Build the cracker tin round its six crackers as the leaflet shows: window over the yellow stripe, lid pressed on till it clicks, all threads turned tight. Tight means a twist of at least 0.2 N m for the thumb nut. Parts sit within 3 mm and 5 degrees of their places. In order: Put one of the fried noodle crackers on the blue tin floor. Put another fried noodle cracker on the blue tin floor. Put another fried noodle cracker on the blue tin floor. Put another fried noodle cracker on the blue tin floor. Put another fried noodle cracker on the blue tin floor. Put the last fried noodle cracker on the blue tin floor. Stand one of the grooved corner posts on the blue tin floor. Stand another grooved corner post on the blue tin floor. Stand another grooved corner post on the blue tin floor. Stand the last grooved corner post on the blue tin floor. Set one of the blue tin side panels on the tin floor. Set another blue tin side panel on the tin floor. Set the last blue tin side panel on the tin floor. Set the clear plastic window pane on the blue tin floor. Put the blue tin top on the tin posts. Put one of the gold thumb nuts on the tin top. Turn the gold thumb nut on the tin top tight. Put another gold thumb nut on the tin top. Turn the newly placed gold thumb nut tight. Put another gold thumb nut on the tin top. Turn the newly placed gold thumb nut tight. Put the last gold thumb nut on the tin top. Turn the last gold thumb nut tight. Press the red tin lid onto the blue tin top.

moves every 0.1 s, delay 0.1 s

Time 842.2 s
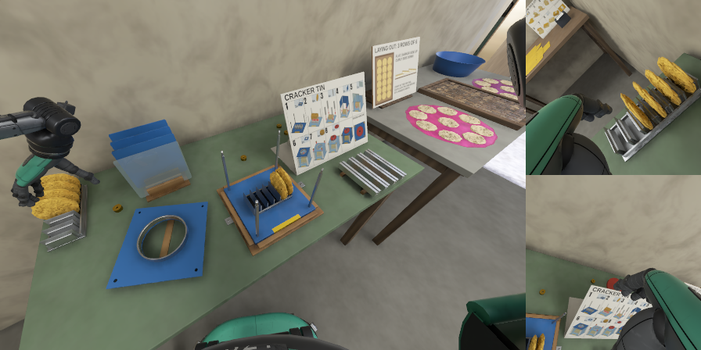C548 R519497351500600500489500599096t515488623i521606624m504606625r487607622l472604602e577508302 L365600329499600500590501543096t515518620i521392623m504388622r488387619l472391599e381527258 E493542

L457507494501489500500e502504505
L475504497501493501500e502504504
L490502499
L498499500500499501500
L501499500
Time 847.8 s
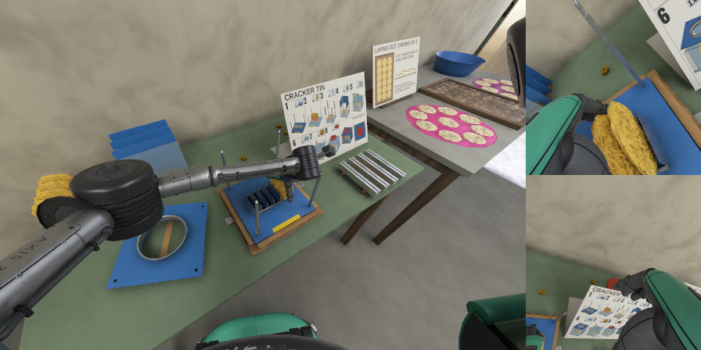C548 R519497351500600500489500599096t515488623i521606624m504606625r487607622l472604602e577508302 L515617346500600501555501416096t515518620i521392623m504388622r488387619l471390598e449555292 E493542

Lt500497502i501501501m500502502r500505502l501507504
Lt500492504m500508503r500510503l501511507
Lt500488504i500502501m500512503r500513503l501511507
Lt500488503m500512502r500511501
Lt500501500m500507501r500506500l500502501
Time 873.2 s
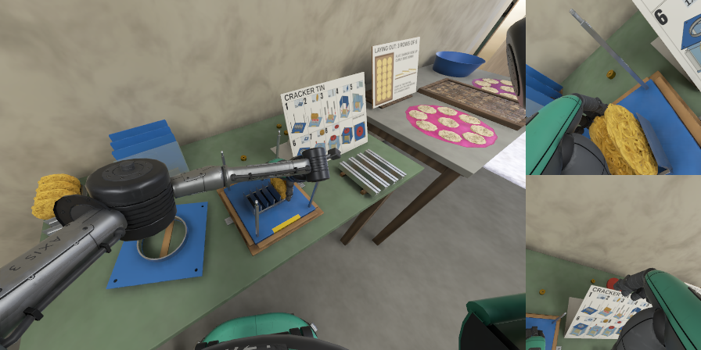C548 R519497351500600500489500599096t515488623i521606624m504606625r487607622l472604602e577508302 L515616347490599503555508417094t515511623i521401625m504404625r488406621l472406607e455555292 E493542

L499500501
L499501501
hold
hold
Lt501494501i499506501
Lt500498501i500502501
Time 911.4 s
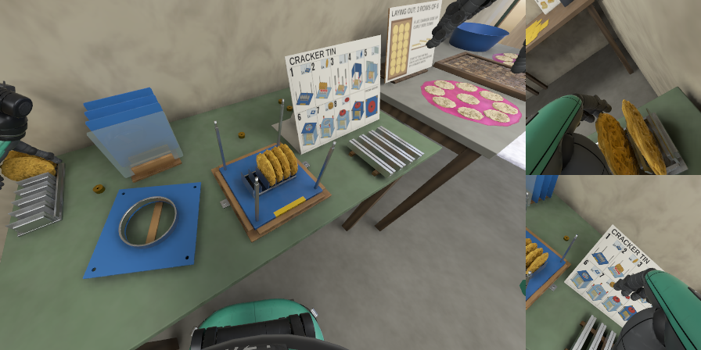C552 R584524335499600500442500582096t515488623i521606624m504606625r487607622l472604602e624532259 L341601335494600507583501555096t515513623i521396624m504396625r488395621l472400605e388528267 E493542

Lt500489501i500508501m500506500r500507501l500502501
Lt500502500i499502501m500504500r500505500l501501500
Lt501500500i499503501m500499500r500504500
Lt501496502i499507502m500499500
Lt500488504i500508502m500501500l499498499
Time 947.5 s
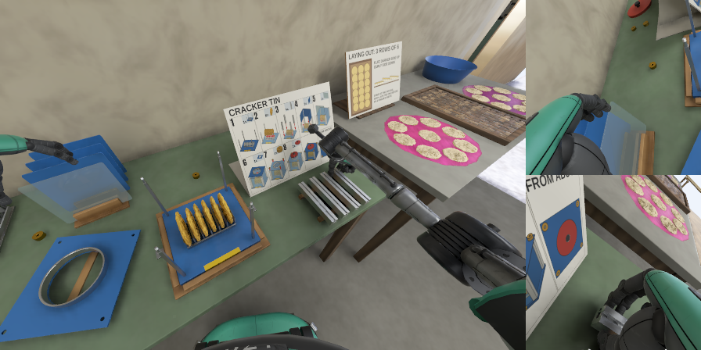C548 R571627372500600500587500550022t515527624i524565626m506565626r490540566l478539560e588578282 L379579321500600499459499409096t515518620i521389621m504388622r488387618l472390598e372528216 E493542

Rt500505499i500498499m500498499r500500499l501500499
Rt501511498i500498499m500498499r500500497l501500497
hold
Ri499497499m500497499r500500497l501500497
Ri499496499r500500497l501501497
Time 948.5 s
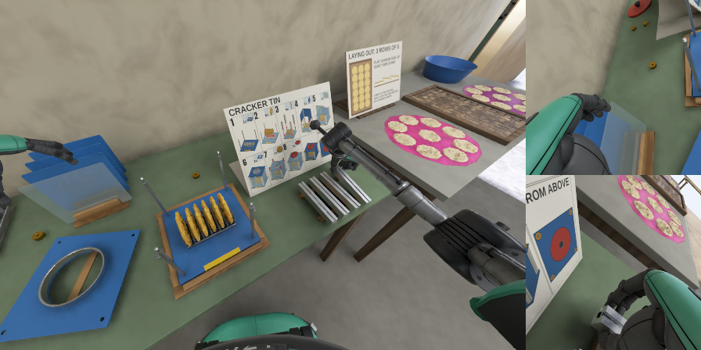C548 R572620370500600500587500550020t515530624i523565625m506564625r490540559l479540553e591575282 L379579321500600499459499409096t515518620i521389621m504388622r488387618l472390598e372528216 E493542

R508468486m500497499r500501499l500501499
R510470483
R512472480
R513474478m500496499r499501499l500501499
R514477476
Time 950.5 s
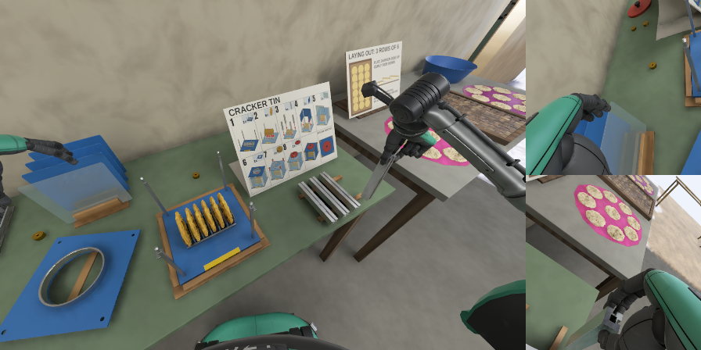C548 R587584344500600500587500549020t515530624i523565625m506565625r490542557l478542551e614562267 L379579321500600499459499409096t515518620i521389621m504388622r488387618l472390598e372528216 E493542

R499482500500498500500t501520494i499491498m499490496e505484504
R494472498500494500500r500501499e509474504
R487467494500488500500t501520493e511470502
R479470491501480501500i499490497r500501499e513470496
R472476488501473501500e513475490
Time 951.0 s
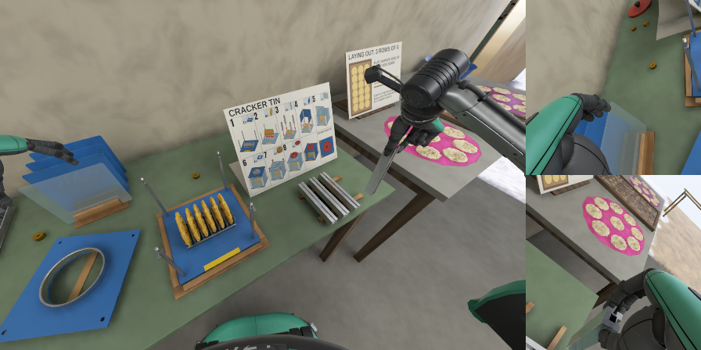C548 R581571342499600501575500566019t515531624i524564625m506564625r490543556l478542551e618550267 L379579321500600499459499409096t515518620i521389621m504388622r488387618l472390598e372528216 E493542

R467482487501468501500
R465484486500465501500
R465485486500465501500
R464484486501465502500
R464485486501464502500
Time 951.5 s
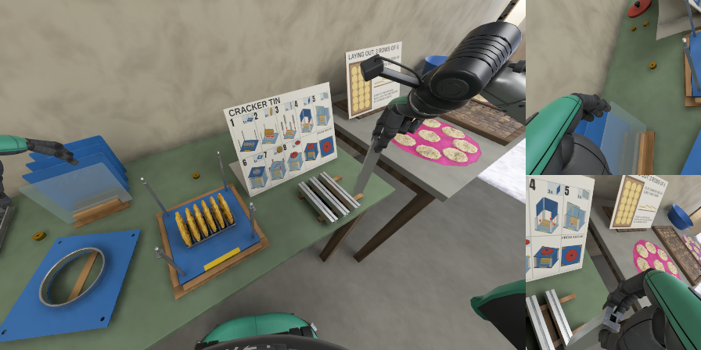C548 R565564336498600501532500595019t515531624i524564625m506564625r490543556l478542551e622544262 L379580321500600499459499409096t515518620i521389621m504388622r488387618l472390598e372528216 E493542

R464485486501464502500
R464484486501464502500
R464483487501465502500
R464483487500465502500
R464484487500464502500
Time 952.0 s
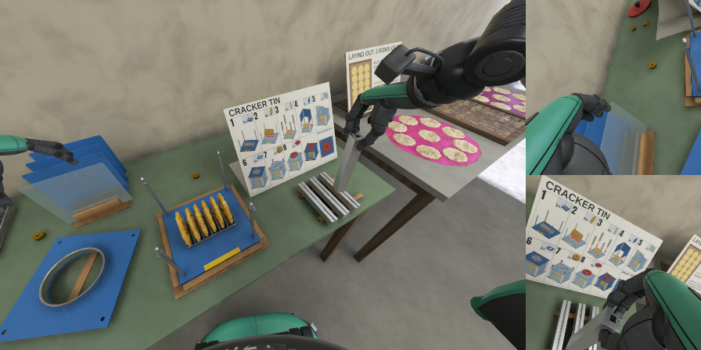C548 R547556330495600499472499596019t515531624i524564625m506564625r490543556l478542551e621545264 L379579321500600499459499409096t515518620i521389621m504388622r488387618l472390598e372528216 E493542

R465484487500464502500
R465484486500465501500
R465484486500465501500
R465484486499465501500
R466484487499465502500
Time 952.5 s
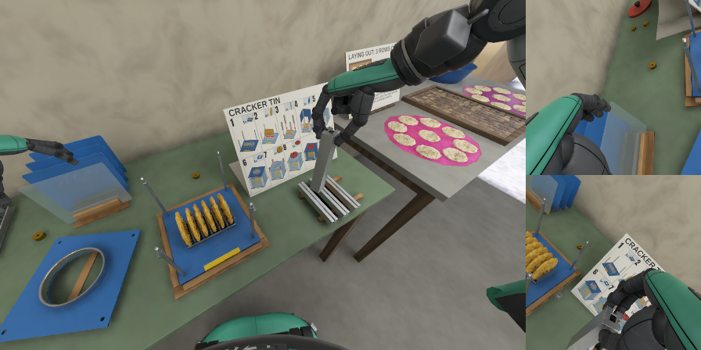C548 R530549323495600496422499562019t515531624i524564625m506564625r490543556l478542551e611551279 L379579321500600499459499409096t515518620i521389621m504388622r488387618l472390598e372528216 E493542

R466484486499465502500
R466484486499465501500
R466484486499465501500
R466484486499465501500
R465485486499466501500e461488527
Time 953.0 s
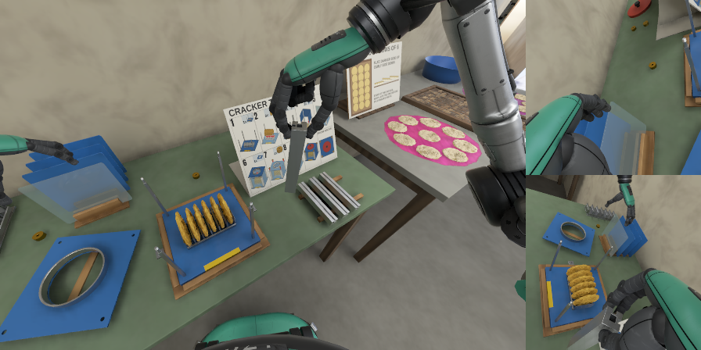C548 R512541316497600492400498506019t515531624i524564625m506564625r490543556l478542551e592551296 L379580321500600499459499409096t515518620i521389621m504388622r488387618l472390598e372528216 E493542

R466485486499467501500t503519494m500490496e465481523
R469486487499469501500e469477519
R474490489499473501500e472481515
R478497491499478501500e475490511
R485506494499484501500
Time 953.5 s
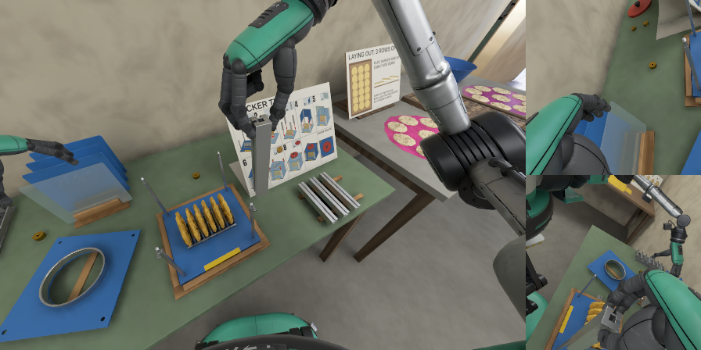C548 R498536310501599490410496456019t516530624i524564625m506564625r490543556l478542551e576543305 L379580321500600499459499409096t515518620i521389621m504388622r488387618l472390598e372528216 E493542

R492513497
R498514499
hold
R501502499500500500500
hold
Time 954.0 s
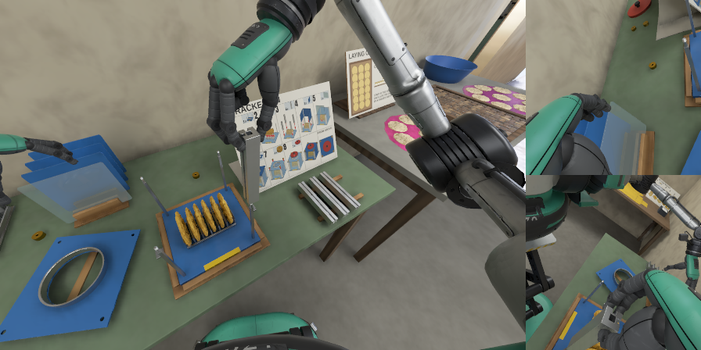C548 R495540309501599489413496450019t516530624i524564625m506564625r490543556l478542551e574545305 L379579321500600499459499409096t515518620i521389621m504388622r488387618l472390598e372528216 E493542

hold
Rt501519494i498490497l501499502
hold
hold
Rl501498501
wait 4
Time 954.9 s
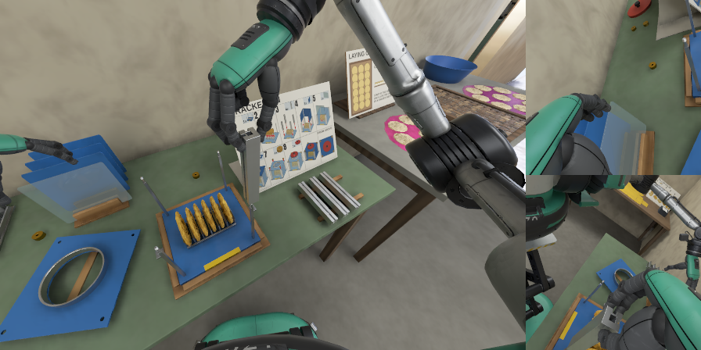C548 R495541309501599489413496450019t516530624i523564625m506564625r490543556l479539553e574545305 L379579321500600499459499409096t515518620i521389621m504388622r488387618l472390598e372528216 E493542

hold
R500500500
R500502500
R500503500
R500503500
R499502500
R499503500
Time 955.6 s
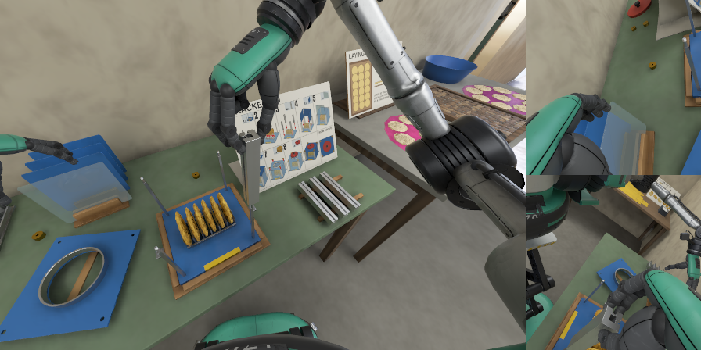C548 R495542309501599489413496450019t516530624i523564625m506564625r490543556l479539553e575546305 L379579321500600499459499409096t515518620i521389621m504388622r488387618l472390598e372528216 E493542

R500504500
R501504500
R500505499
R500506499
hold
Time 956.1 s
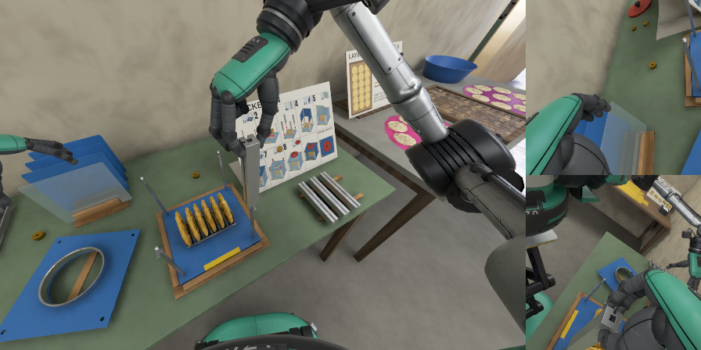C548 R495545309501599489413496450019t516530624i523564625m506564625r490543556l479539553e575548304 L379579321500600499459499409096t515518620i521389621m504388622r488387618l472390598e372528216 E493542

R500501500
hold
hold
hold
R499507502499500499500
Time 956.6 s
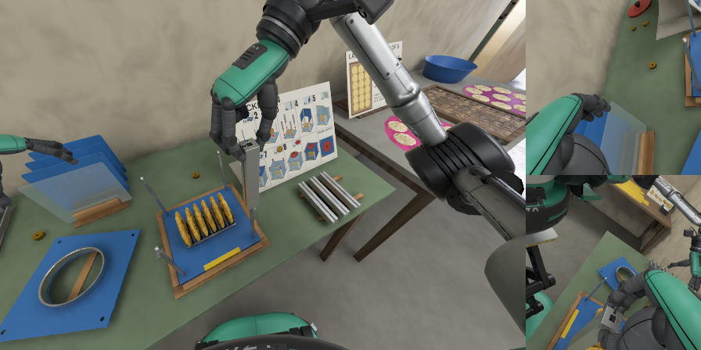C548 R495546309501599489413496450019t516530624i523564625m506564625r490543556l479539553e576548304 L379579321500600499459499409096t515518620i521389621m504388622r488387618l472390598e372528216 E493542

R498517504497500499500
R498528504
R499536502
R500543500
R500548500500500500500
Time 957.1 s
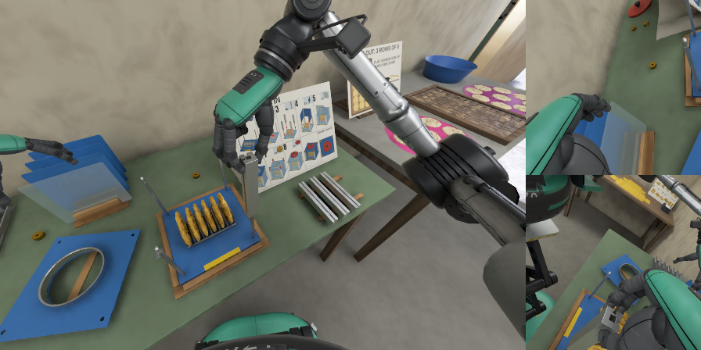C548 R494560310502599486413495450019t516530624i523564625m506564625r490543556l479539553e578556301 L379579321500600499459499409096t515518620i521389621m504388622r488387618l472390598e372528216 E493542

R500551500e511520487
R500551500
R500545500
R500537499
R500526500
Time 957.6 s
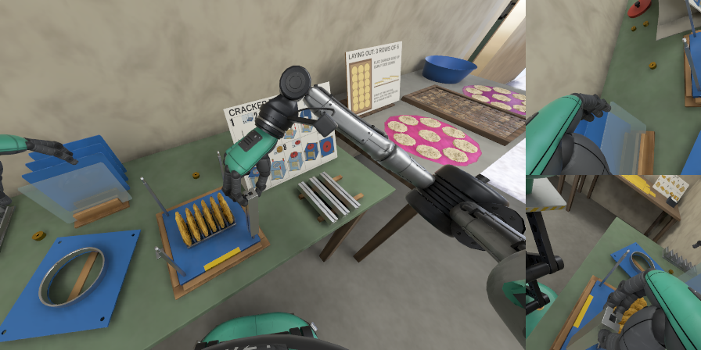C548 R495584310503599486414495450019t516530624i523564625m506564625r490543556l479539553e582565295 L379579321500600499459499409096t515518620i521389621m504388622r488387618l472390598e372528216 E493542

R500517500
R500508500
hold
hold
R500500500t501514496i499492498m500493497l500499501
Rt500505499i500497499m500497499l500500501
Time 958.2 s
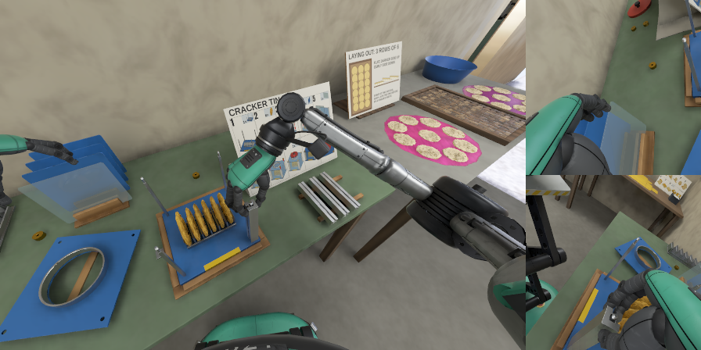C548 R495589310503599487413496450022t516529625i524565625m506565625r490543556l478539553e582567294 L379579321500600499459499409096t515518620i521389621m504388622r488387618l472390598e372528216 E493542

Rt500499500i500501500m500501500l500501500
Rt500499500i500502500l500501500
Rt500499500i500502500m500502500
Rt500498500i500502500m500502500
Rt500495500i500504500m500505500r500499501
Rt500496500i500503500m500504500r500500503l500500503
Rm500502500r500499504
Rr500499503l501500503
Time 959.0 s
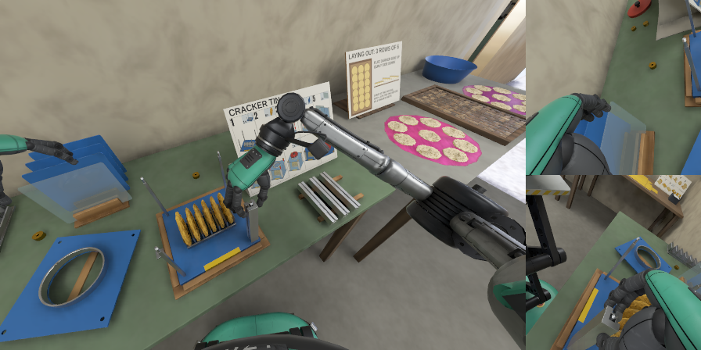C548 R495589310503599487413496450031t515524625i524570625m506570625r490543559l478539556e582567293 L379579321500600499459499409096t515518620i521389621m504388622r488387618l472390598e372528216 E493542

R500498500r500497504l501501503
R500486500r500498504l501500502
R501472501l500500502
R505463504r500500502
R511465510501500500500r500500502
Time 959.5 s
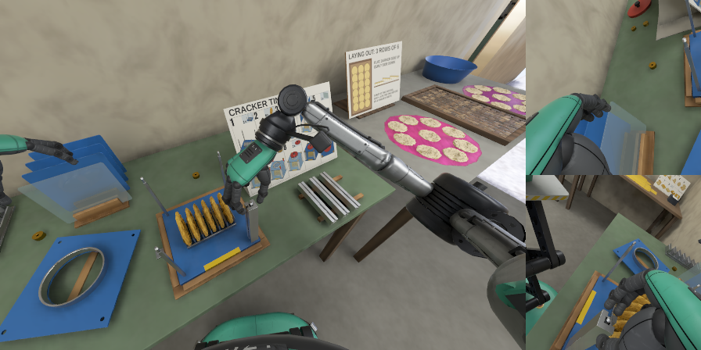C548 R495582310503599487414495450031t515524625i524570625m506570625r490540564l478539559e582564296 L379579321500600499459499409096t515518620i521389621m504388622r488387618l472390598e372528216 E493542

R524488524502500500500r500500502
R535514536503500500500
R542531542503500500500
R543533544504501501500e518499490
R543534543504501501500e515498492
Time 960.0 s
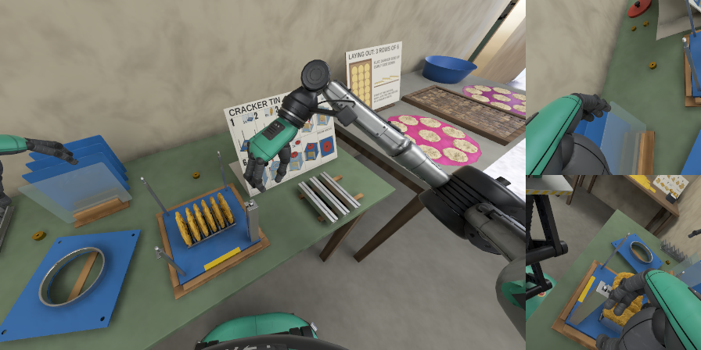C548 R512586327502600491413497450031t515524625i524570625m506570625r490540566l478539559e588562293 L379579321500600499459499409096t515518620i521389621m504388622r488387618l472390598e372528216 E493542

R542533543504501501500
R541534542504500500500
R541534542504500500500
R537538538504500500500
R530541532503501500500
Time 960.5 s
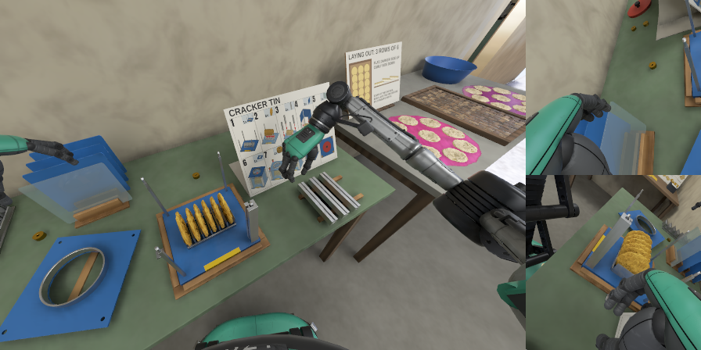C548 R533603348500600497413499451031t515524625i524570625m506570625r490540566l478539559e590562292 L379580321500600499459499409096t515518620i521389621m504388622r488387618l472390598e372528216 E493542

R518539520
R508531509502500500500
R501518502
R500507500
hold
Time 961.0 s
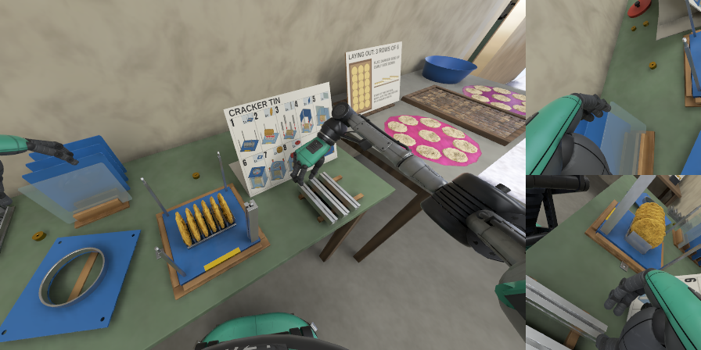C548 R538616353500600499413500451031t515524625i524570625m506570625r490540566l478539559e587565293 L379580321500600499459499409096t515518620i521389621m504388622r488387618l472390598e372528216 E493542

hold
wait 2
R499507499
R499515499
R500521499499500499500
R501521500
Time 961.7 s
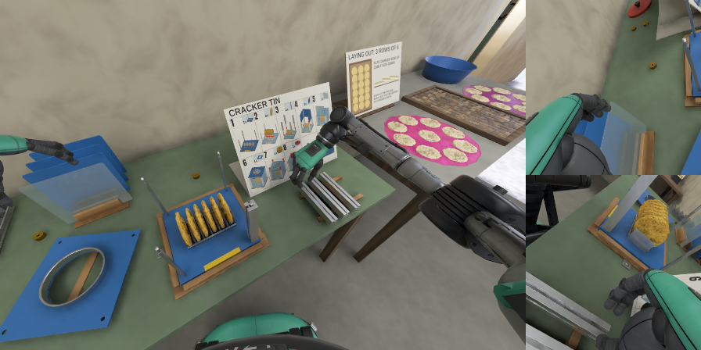C548 R538620353500600499413500451031t515524625i524570625m506570625r490540566l478539559e586566292 L379580321500600499459499409096t515518620i521389621m504388622r488387618l472390598e372528216 E493542

R500518500
R499514499
R500508500
hold
hold
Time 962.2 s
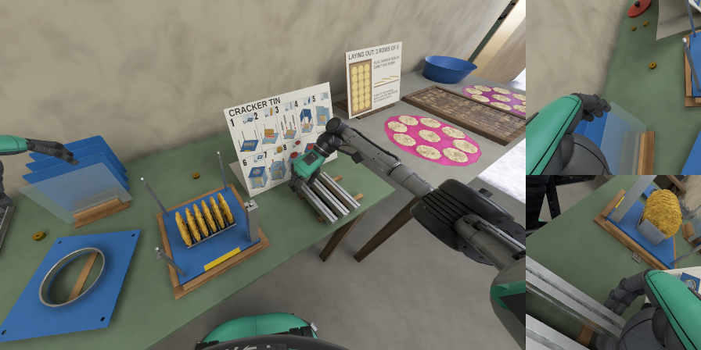C548 R538628353501600498413500451031t515524625i524570625m506570625r490540566l478539559e584568292 L379580321500600499459499409096t515518620i521389621m504388622r488387618l472390598e372528216 E493542

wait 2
Rt500503500i500497500m500497500
Rt500506500i500495500m500495500
Ri500495500m500495500
Rt499505500i500494500m500495500
Rt500501500i500499500m500499500
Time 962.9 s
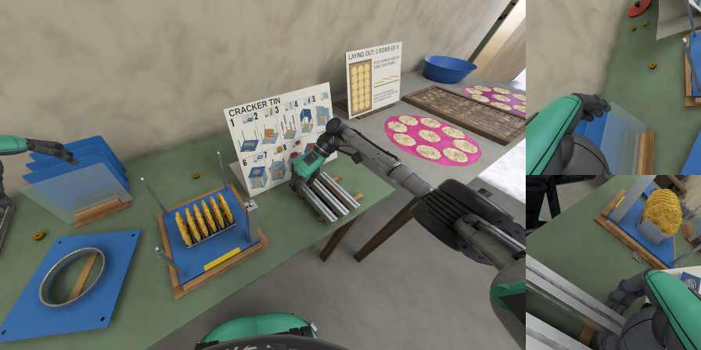C548 R538628353501600499413500451022t515528625i524565626m506565625r490540566l478539559e584568292 L379580321500600499459499409096t515518620i521389621m504388622r488387618l472390598e372528216 E493542

Rt500505498i499498499m500498499r500500499
Rt501509497i499497498m500497498r500500497l501500497
Rt501508498
R500498499t501508498i500496499m500496499r500500497
R501489497r500500497l501501498
R503479495l501501498e514493498
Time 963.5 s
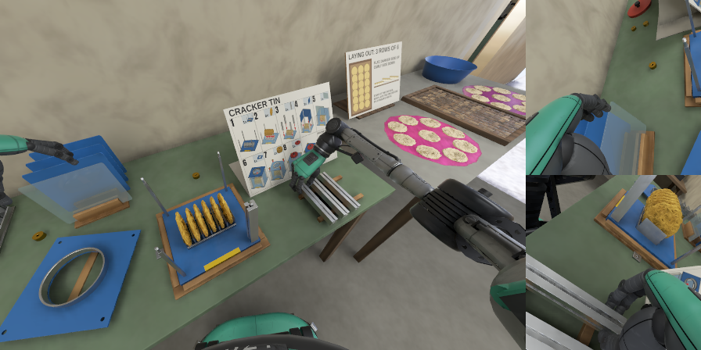C548 R538626353501600498413500451020t515530624i524564625m507565625r490540562l479540556e585567292 L379580321500600499459499409096t515518620i521389621m504388622r488387618l472390598e372528216 E493542

R505470492r500500497l500501498
R506467489
R508467486r500501497l500500498
R510470483
R511472481
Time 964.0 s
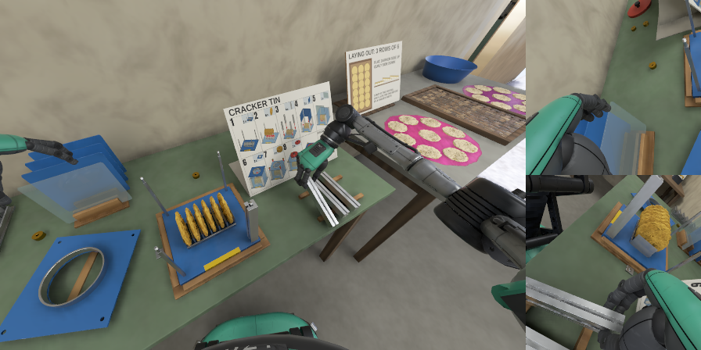C548 R541612348501600499413501451020t516529624i524564625m507564625r490540558l479540553e595563288 L379579321500600499459499409096t515518620i521389621m504388622r488387618l472390598e372528216 E493542

R512474479r500501499l500501499
R514477476
R515479474
R516482473r499501499
R516484473
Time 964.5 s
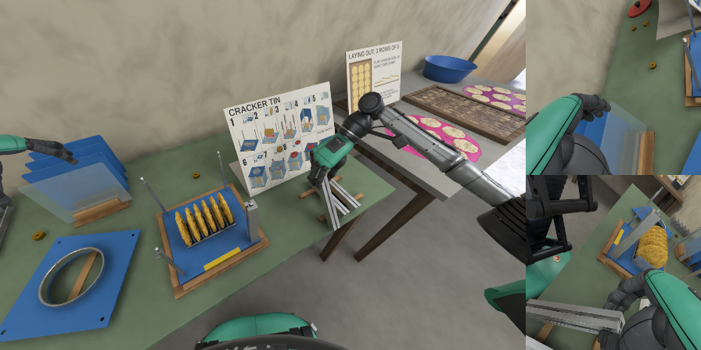C548 R547600337501600499413500451020t516529624i524565625m507564625r490541557l478541552e607560279 L379579321500600499459499409096t515518620i521389621m504388622r488387618l472390598e372528216 E493542

R516486473
R514484475
R509477484
R504470493
R500471499e501490504
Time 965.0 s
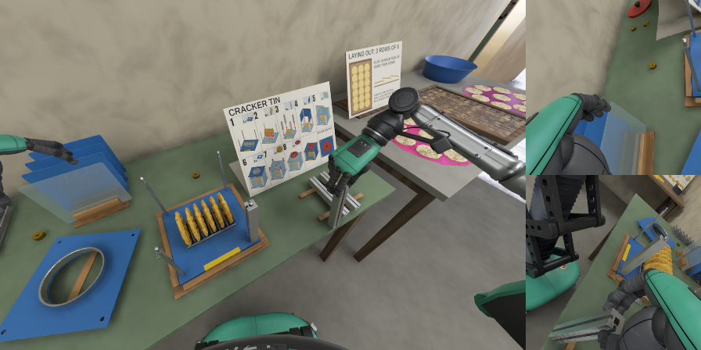C548 R553591326501600499413500452020t516529624i524565625m507564625r490542557l478541552e615554272 L379579321500600499459499409096t515518620i521389621m504388622r488387618l472390598e372528216 E493542

R499477501
R500487501
hold
hold
hold
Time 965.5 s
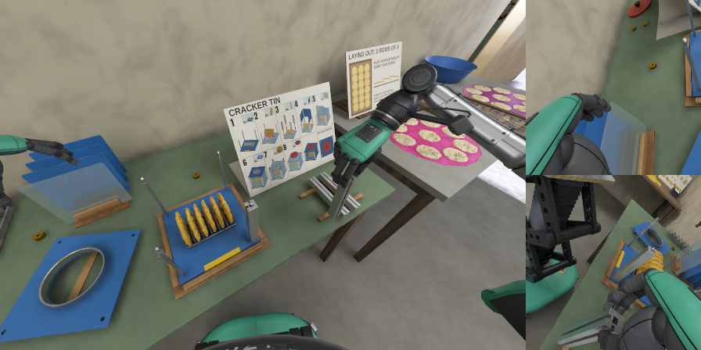C548 R553584326501600498413500451020t516529624i524565625m507564625r490542557l478541552e615552273 L379579321500600499459499409096t515518620i521389621m504388622r488387618l472390598e372528216 E493542

R491494502501504500500t501513497i499493499m499494498r500501500
R481488505501509500500t502519494i498490497m499491496
R471481508501515500500i498489497
R465478510501519501500t502520494m500490496l500500499
R458474512501522501500r500500499
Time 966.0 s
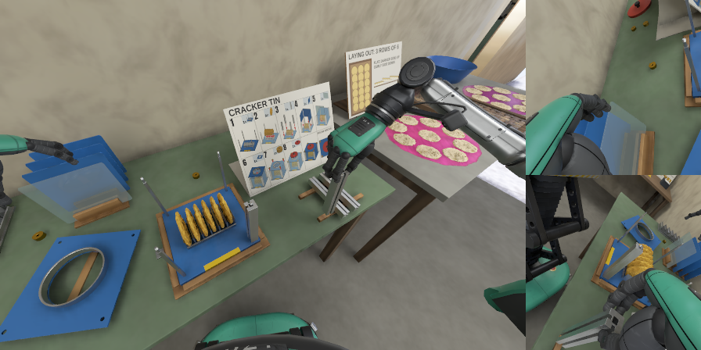C548 R545579328501600499406500465019t516530624i523564625m506563625r490543557l478541552e612552277 L379579321500600499459499409096t515518620i521389621m504388622r488387618l472390598e372528216 E493542

R452470514501525501500t501520494
R447467515502528501500
R444466516502530501500
R443466516502530501500
R443465517502530501500
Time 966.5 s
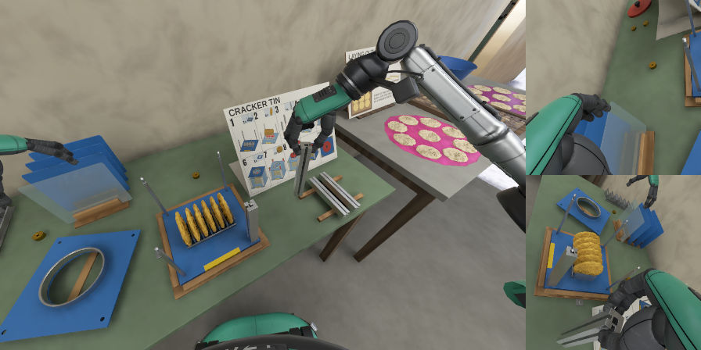C548 R517562337500600501401500515018t515530624i523564625m507563625r490543556l478541551e600551290 L379579321500600499459499409096t515518620i521389621m504388622r488387618l472390598e372528216 E493542

R443465517503530501500
R444465517503530501500
R444465516503530501500
R444465516502529501500
R447468515502527500500
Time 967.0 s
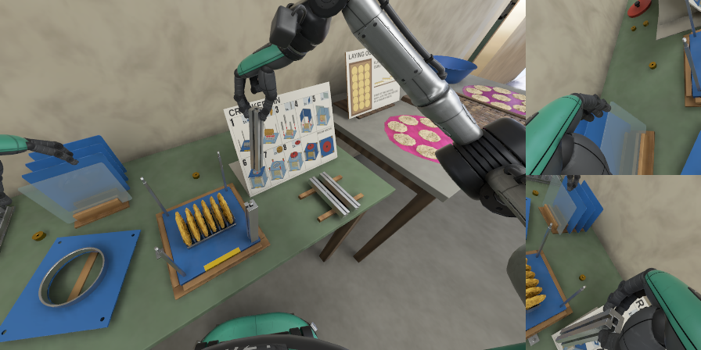C548 R492547345501600504418498558018t515530624i523564625m507563625r490543556l478541551e577540305 L379579321500600499459499409096t515518620i521389621m504388622r488387618l472390598e372528216 E493542

R452472514502525500500
R460481512502522500500
R468491510502518500500
R481504506502511500500
R493512503e497502500
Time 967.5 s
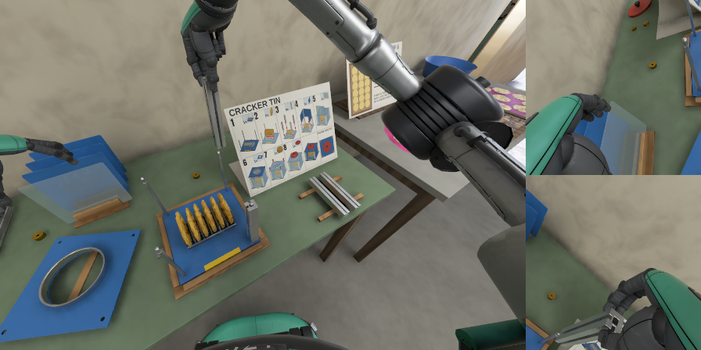C548 R471537352503600506445497583018t515530624i523564625m507563625r490543556l478541551e556530309 L379580321500600499459499409096t515518620i521389621m504388622r488387618l472390598e372528216 E493542

R500511501
hold
hold
R500499499
hold
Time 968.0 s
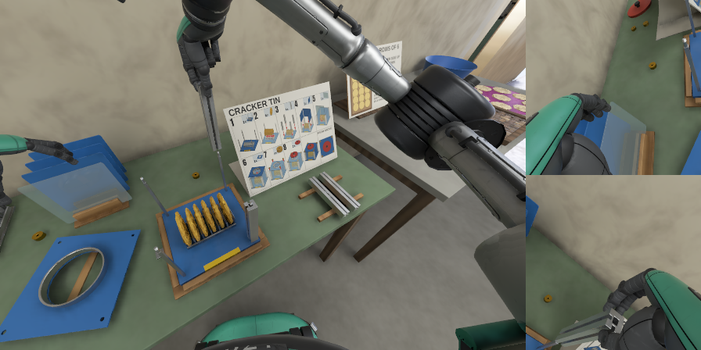C548 R470541352503600507446496584018t515530624i523564625m507563625r490543556l478541551e557531309 L379579321500600499459499409096t515518620i521389621m504388622r488387618l472390598e372528216 E493542

hold
Rt502520493r500501500l501499502
hold
hold
Rl501499501
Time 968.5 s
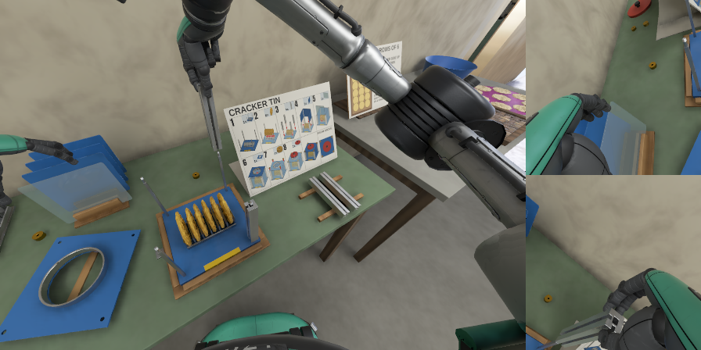C548 R471541352503600507446496584018t515530624i523564625m507563625r490543556l478540552e557531309 L379579321500600499459499409096t515518620i521389621m504388622r488387618l472390598e372528216 E493542

hold
Rl501499501
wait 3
R501500500
R501502500
R502503500
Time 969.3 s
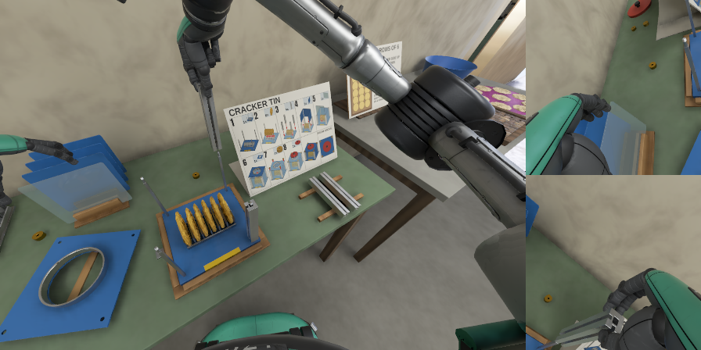C548 R471541352503600507446496584018t515530624i523564625m507563625r490543556l479539553e557531309 L379579321500600499459499409096t515518620i521389621m504388622r488387618l472390598e372528216 E493542

R502502499
R502502499
R501502500500501500500
R501504500
R500504500
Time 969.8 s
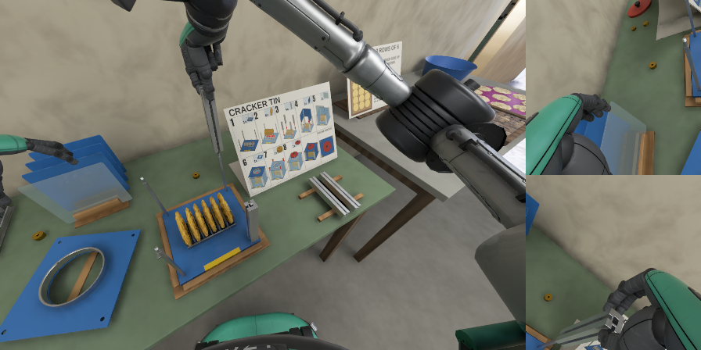C548 R471543352503600507447496585018t515530624i523564625m507563625r490543556l479539553e558532309 L379579321500600499459499409096t515518620i521389621m504388622r488387618l472390598e372528216 E493542

R500506499
R500506499
hold
hold
R500499500
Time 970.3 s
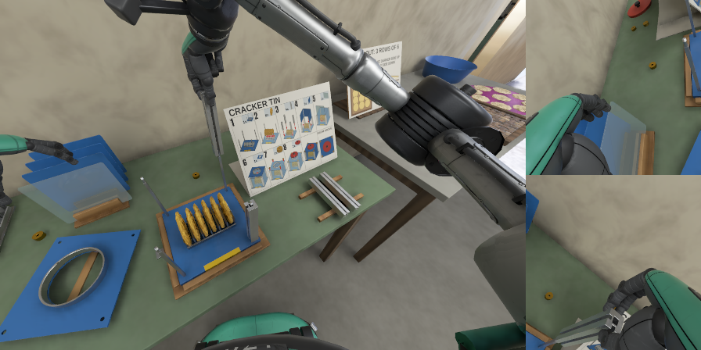C548 R471546352503600507447496585018t515530624i523564625m507563625r490543556l479539553e558534309 L379579321500600499459499409096t515518620i521389621m504388622r488387618l472390598e372528216 E493542

hold
hold
R499508500
R498518500500499499500
R499529500
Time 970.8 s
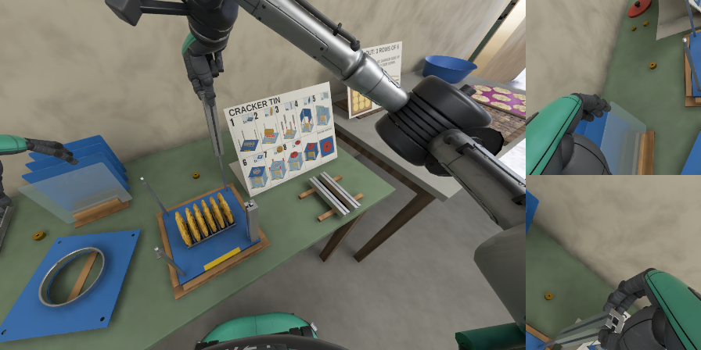C548 R471549352504600507446496584018t515530624i523564625m507563625r490543556l479539553e559535309 L379579321500600499459499409096t515518620i521389621m504388622r488387618l472390598e372528216 E493542

R499535500
R500544500
R500549499e509522496
R501551499e509522495
R500550499e507521495
